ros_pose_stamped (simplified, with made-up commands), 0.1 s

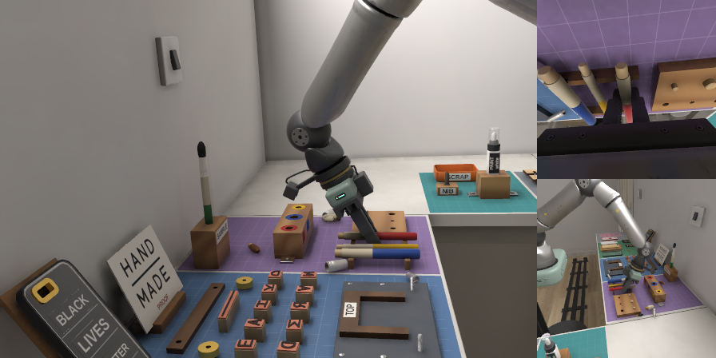R 454 -209 20, -47 1 -88, -1 -100 0, 12. Base. Camera 442 718 374, 20 -95 -25, -98 -19 -7
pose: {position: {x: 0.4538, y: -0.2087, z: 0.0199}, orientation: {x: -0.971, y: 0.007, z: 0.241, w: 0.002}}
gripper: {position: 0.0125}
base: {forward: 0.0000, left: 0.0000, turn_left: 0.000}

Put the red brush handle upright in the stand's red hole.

pose: {position: {x: 0.4591, y: -0.2109, z: 0.0493}, orientation: {x: -0.978, y: 0.012, z: 0.210, w: 0.000}}
gripper: {position: 0.0000}
base: {forward: 0.0000, left: -0.0001, turn_left: 0.000}
